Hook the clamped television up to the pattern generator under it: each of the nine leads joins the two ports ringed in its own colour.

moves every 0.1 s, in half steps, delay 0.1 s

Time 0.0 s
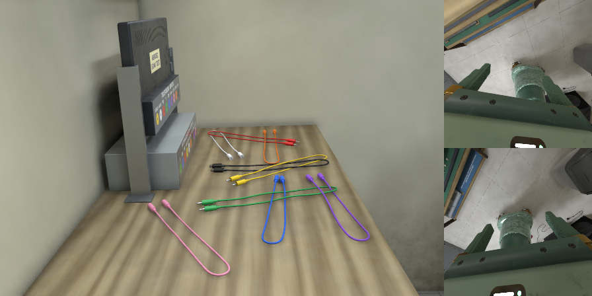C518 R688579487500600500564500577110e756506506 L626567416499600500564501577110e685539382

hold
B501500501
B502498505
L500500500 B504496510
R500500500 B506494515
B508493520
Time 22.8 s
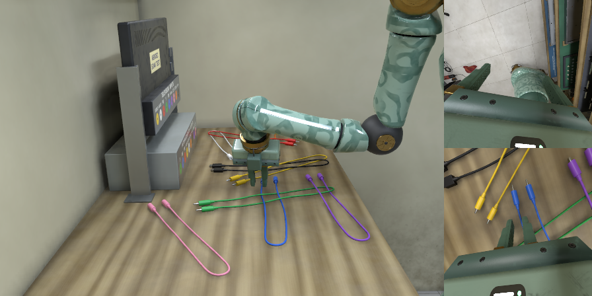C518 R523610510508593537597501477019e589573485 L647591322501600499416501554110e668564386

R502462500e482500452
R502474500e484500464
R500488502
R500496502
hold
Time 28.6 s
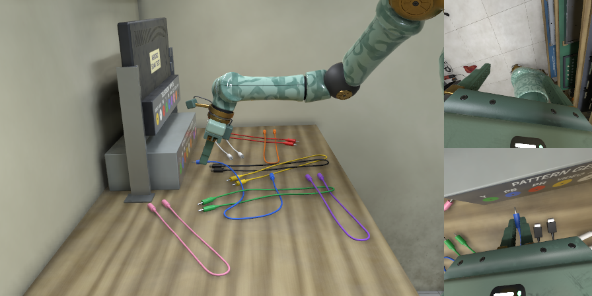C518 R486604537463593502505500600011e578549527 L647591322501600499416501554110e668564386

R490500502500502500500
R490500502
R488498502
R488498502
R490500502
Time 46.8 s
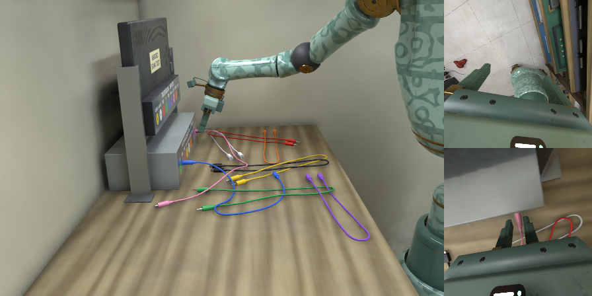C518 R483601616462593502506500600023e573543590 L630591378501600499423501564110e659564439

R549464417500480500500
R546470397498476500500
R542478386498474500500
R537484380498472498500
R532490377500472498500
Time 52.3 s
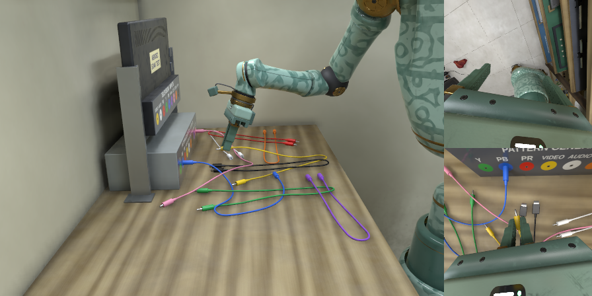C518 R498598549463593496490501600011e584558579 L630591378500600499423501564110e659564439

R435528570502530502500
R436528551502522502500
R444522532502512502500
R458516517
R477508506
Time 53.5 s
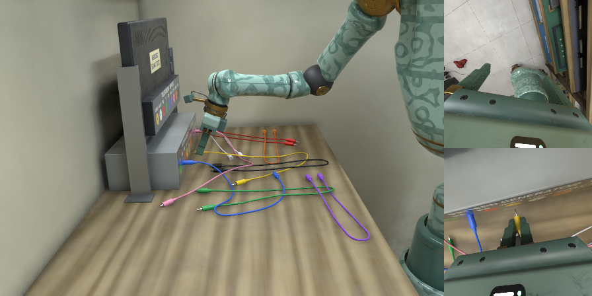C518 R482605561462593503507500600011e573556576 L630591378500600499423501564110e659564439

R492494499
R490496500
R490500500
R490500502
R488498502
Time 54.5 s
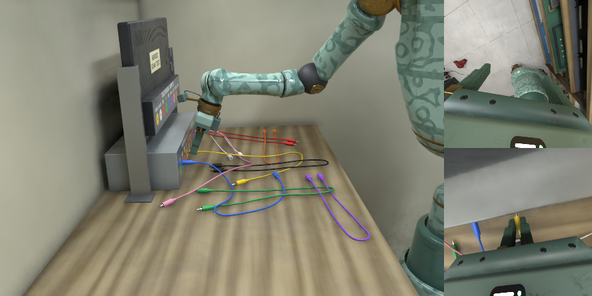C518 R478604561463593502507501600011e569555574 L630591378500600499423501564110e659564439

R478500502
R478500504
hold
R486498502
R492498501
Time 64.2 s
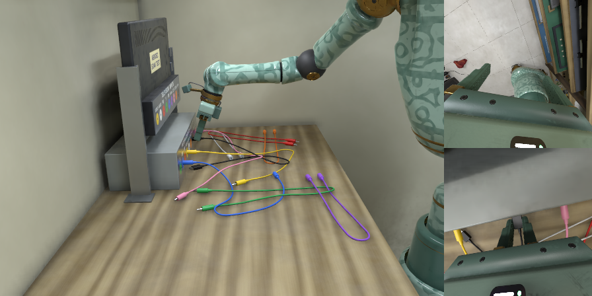C518 R479604595464593503508500600030e570546586 L630591378500600499423501564110e659564439

hold
R504496499
R518480497500496502500
R535464492500488502500
R548458482500462502500
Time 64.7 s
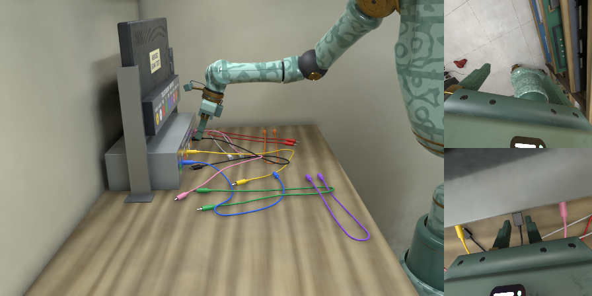C518 R481601595463593502506500600031e572546587 L630591378501600499423501564110e659564439

R553460475500438500491
R548468470500420500500
R541478469500414498500
R535484466500410498500e504486512
R531488466500410500500e493490505
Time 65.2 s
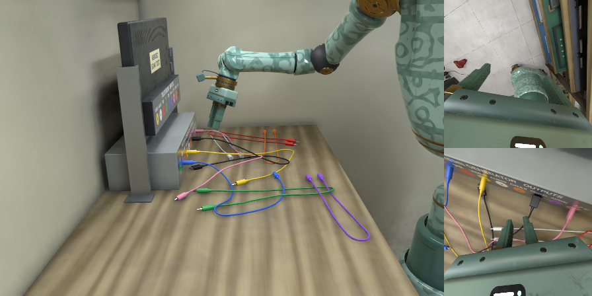C518 R493593588468593481447499585022e583543594 L630591378500600499423501564110e659564439

R529496467498412500500e482490503
R527502469498412500500e474488500
R525506467500412500500e467488495
R523512470500412500500e462490490
R522526472500414500500e459496485
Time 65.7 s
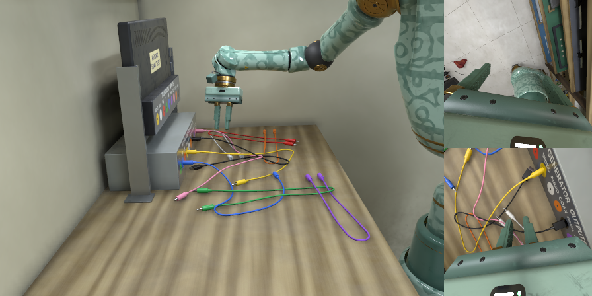C518 R500593579491593464402499521022e578541595 L630591378500600499423501564110e659564439

R518538475500424500500e460504480
R511546482500448500500e470512477
R507544491500472500500
R506530497
hold
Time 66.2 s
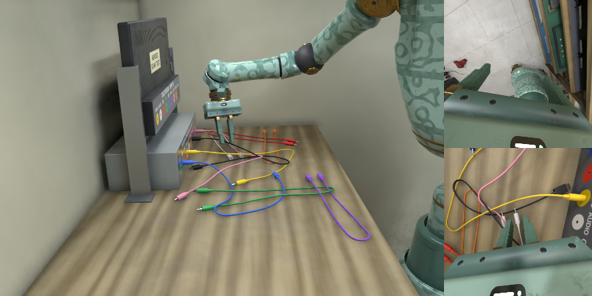C518 R504604575510593464404499472022e570543589 L630591378500600499423501564110e659564439

hold
hold
hold
R502510500502502500500
R504522497502504498500
R506530497500504498500
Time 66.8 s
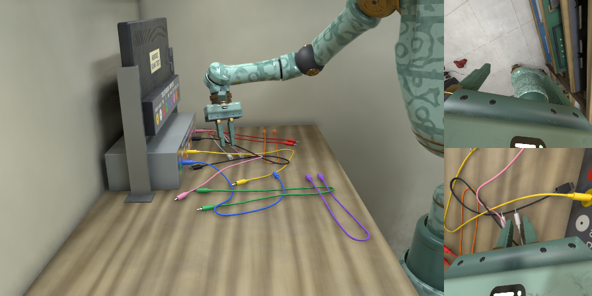C518 R504606574510593464404500473022e570544588 L630591378500600499423501564110e659564439

R506534499500504498500
R504532499
R502526500
R500516500
R500510500
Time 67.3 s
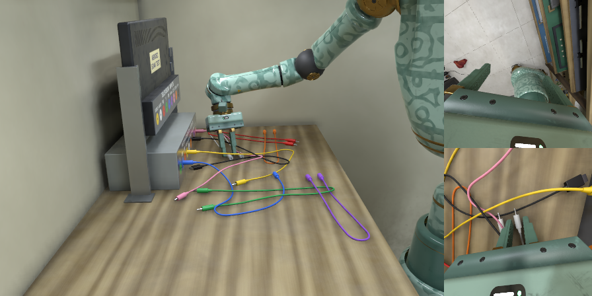C518 R505613574510593464403501475022e569546586 L630591378500600499423501564110e659564439

hold
hold
hold
R500502500500500500478
hold
hold
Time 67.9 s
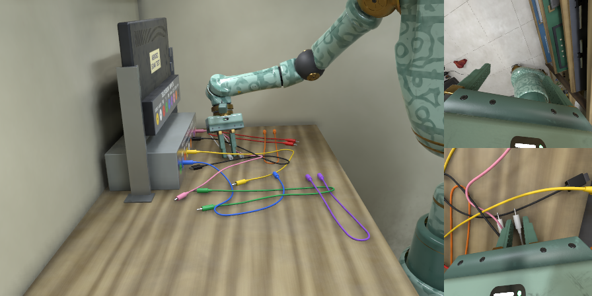C518 R505614574510593464403500475013e569546585 L630591378500600499423501564110e659564439

hold
hold
hold
R500478500500506500500
R500452498500514500500
R497442496500538500500
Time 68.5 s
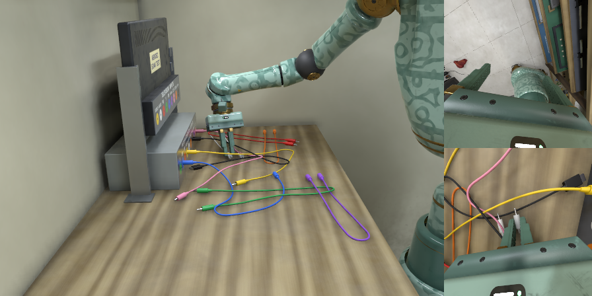C518 R504609574508593464402500479011e571545588 L630591378501600499424501564110e659564439

R495448495500564500500e547500525
R491462495498582500500
R489474496498588500500
R487484494498588500500
R485492494498590502500e541522493
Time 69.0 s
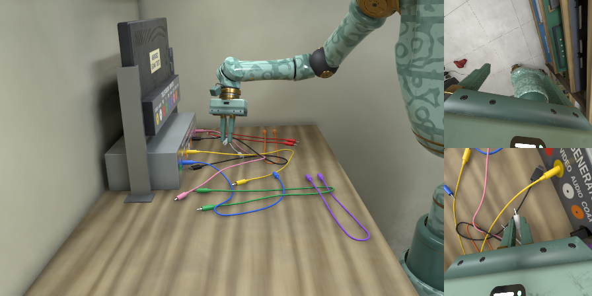C518 R502600573485593466408500540011e581546592 L630591378500600499423501564110e659564439

R481498495500590502500e534528484
R479502495500590502500e521528478
R473504496500590500500e506528473
R467508497498588500500e488530465
R459510499500580502500e471528460
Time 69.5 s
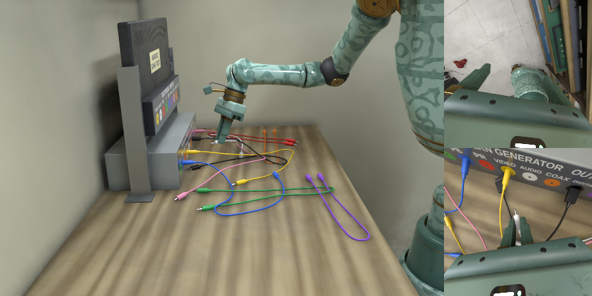C518 R496601572464592487466500594011e588552588 L630591378500600499423501564110e659564439

R453514500500568502500
R452512502500544502500
R456510503500520500500
R470506503
hold
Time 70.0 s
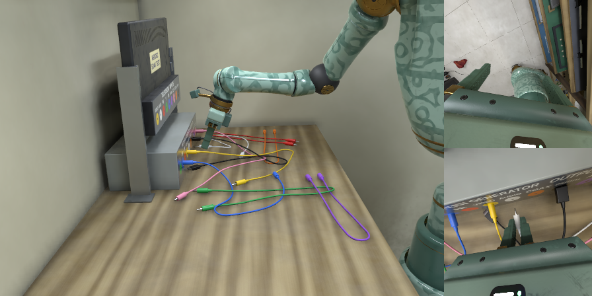C518 R485604572462592503507500600011e579556579 L630591378500600499423501564110e659564439

hold
R502498500
hold
hold
R498498500
R494496501
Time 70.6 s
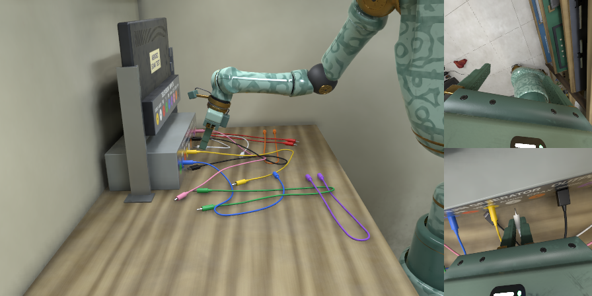C518 R484604572462592503507500600011e577556579 L630591378500600499423501564110e659564439

R490496500
R488498500
R488498502
R490498502
R490500502
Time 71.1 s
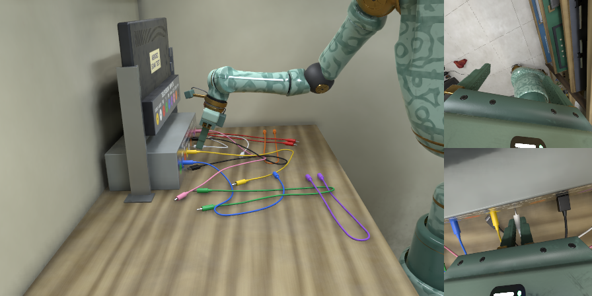C518 R481604572462592503507500600011e575555578 L630591378500600499423501564110e659564439

R488500500
R486498500
R486496500
R486496502
R484496503
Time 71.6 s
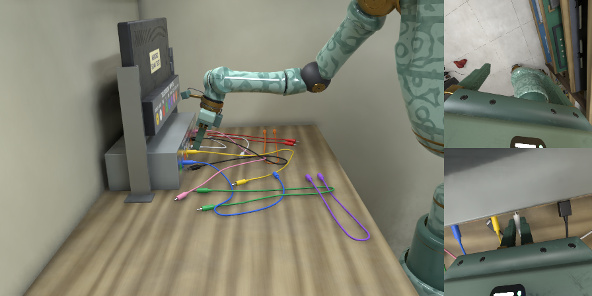C518 R479604572463593503507500600011e572554577 L630591378500600499424501564110e659564439

R482496503
R478496502
hold
R490496502
R496496501
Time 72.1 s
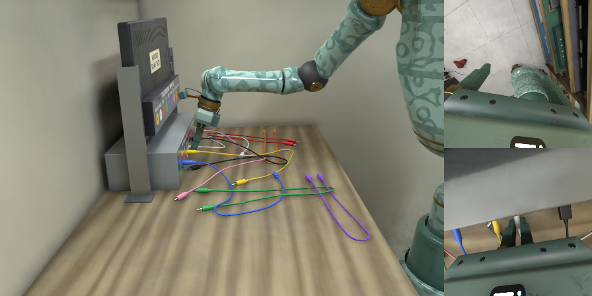C518 R478604572463593503507500600011e569554577 L630591378500600499424501564110e659564439

R498496502
hold
hold
R500498500500500500500
hold
hold
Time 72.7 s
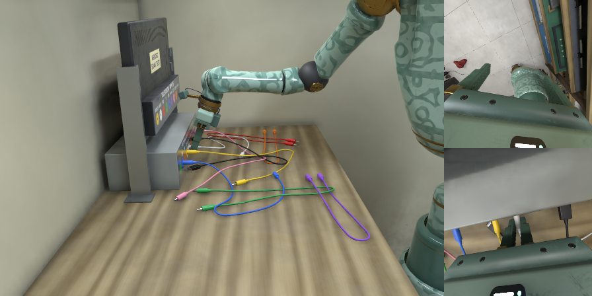C518 R478604572463593503507500600011e570554577 L630591378500600499423501564110e659564439

hold
R500498500500500500512
hold
R502500500
hold
R506494499500500502500
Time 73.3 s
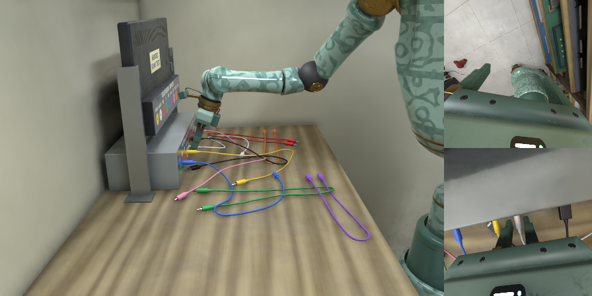C518 R478604572463593503507500600023e570554577 L630591378500600499423501564110e659564439

R519478493
R531462477500502502500
R538456447
R535458417500502500500
R527466396
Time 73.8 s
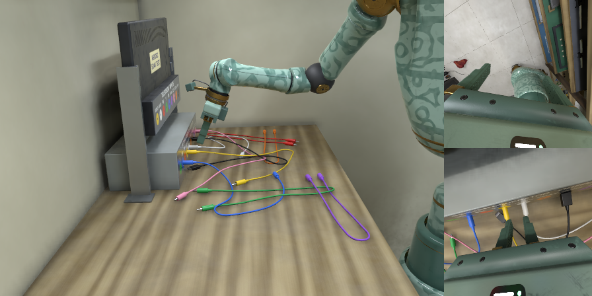C518 R485595562462592503508500600023e575556577 L630591378500600499423501564110e659564439

R515474384500502500500
R508484377
R502494378498502500500
R498502379498502498500
R496512381500502498500
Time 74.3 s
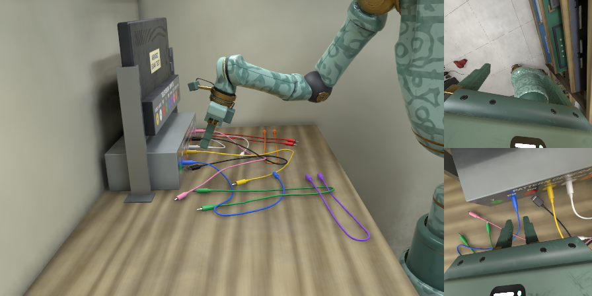C518 R487592534461592504510500600023e570560568 L630591378501600499423501564110e659564439

R495528387500502500500
R496540403
R497548436
R499546468498500500500
R498528490
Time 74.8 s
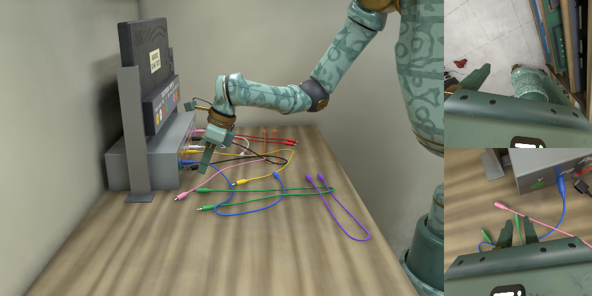C518 R486601510462592505511499599023e564563551 L630591378501600499423501564110e659564439

R500510498
hold
hold
hold
R502510502500504500500
R504522499500506500500
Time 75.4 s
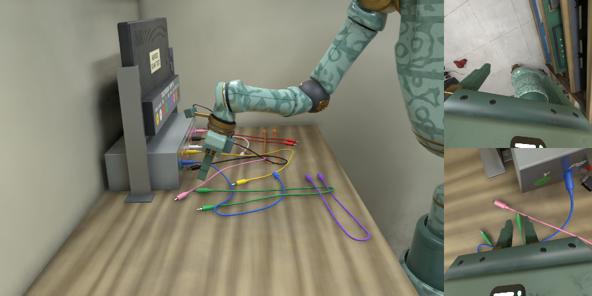C518 R486604509462592504511500599023e564563550 L630591378500600499423501564110e659564439

R504532499500506498500
R502534500500506498500
R502532500
R500528500
R500518502
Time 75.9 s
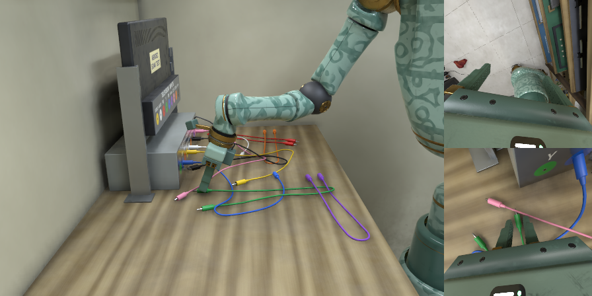C518 R487613509463593506516500599023e565564548 L630591378500600499423501564110e659564439

R500508500
R502504500
hold
hold
R502504500500500500477
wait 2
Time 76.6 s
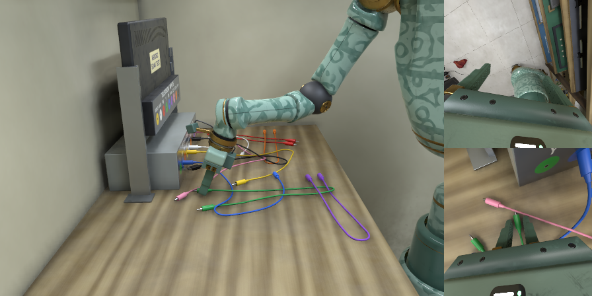C518 R487614509463593506516500599023e566564549 L630591378500600499423501564110e659564439

hold
hold
hold
R503476506
R506450511
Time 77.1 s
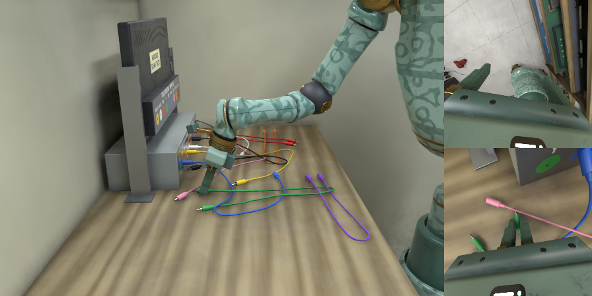C518 R487612509463593506516500599011e566564549 L630591378501600499423501564110e659564439

R516430534500494500500
R526434559500490500500
R508466574502488502500
R479504570502490502500
R460520549
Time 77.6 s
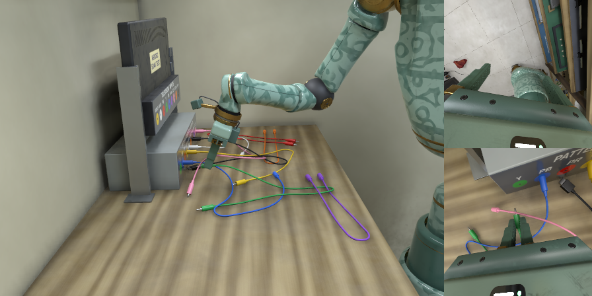C518 R489601521462592504509500600011e569563558 L630591378500600499423501564110e659564439

R458516525500498500500
R473506507
R490502502
R498498500
hold
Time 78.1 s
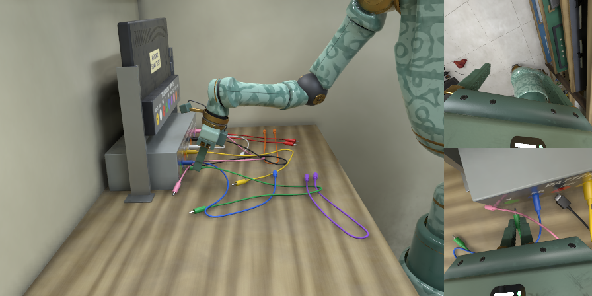C518 R482604526462592503508500600011e565560560 L630591378500600499423501564110e659564439

hold
hold
hold
hold
hold
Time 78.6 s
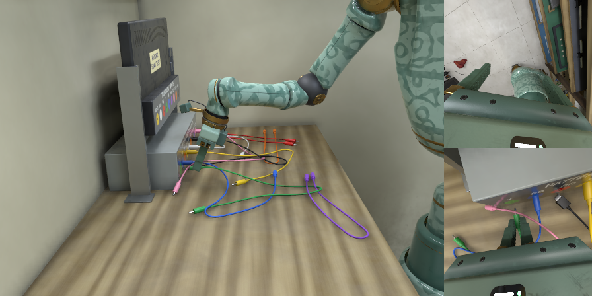C518 R482604526462592503508500600011e565560561 L630591378500600499423501564110e659564439

hold
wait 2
R496498499
R491496497500498502500
R489496498
R490498500
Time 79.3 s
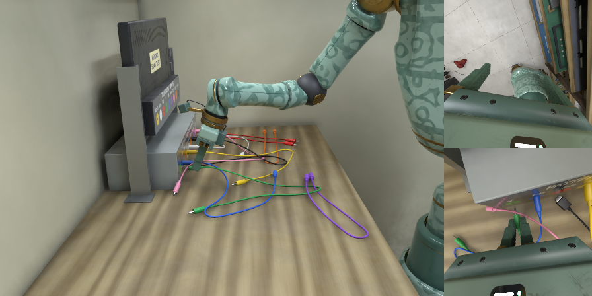C518 R481604526461592503507500600011e564560560 L630591378500600499423501564110e659564439

R490500502
R490500502
R490498500
R490498500
R490498502
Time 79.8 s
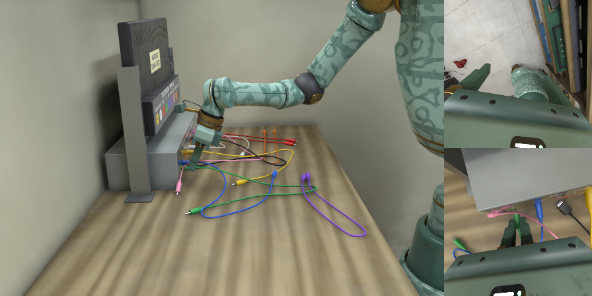C518 R478604526461592503507500600011e563559559 L630591378500600499423501564110e659564439

R488498502
R486498502
R486498502
R484498503
R482498503
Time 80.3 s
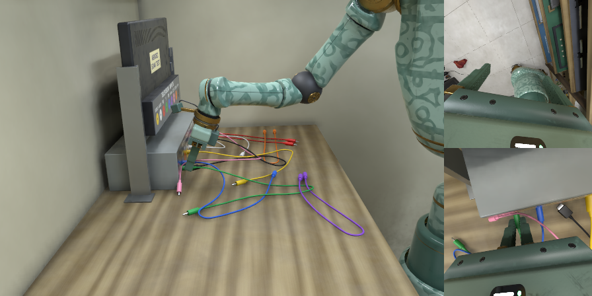C518 R476604526462592503507500600011e561558558 L630591378500600499423501564110e659564439

R478500504
R474500504
R478498504
R486498502
R494498501
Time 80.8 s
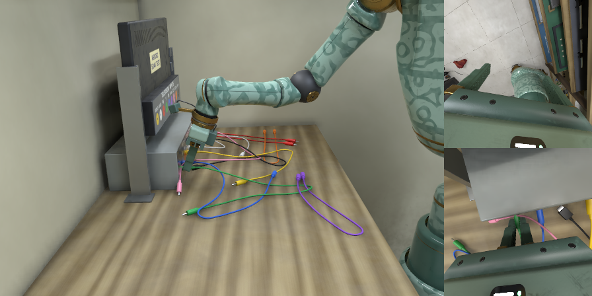C518 R475604526463593503506500600011e559558557 L630591378500600499423501564110e659564439

hold
R494498501
hold
hold
R500500500500500500500
hold
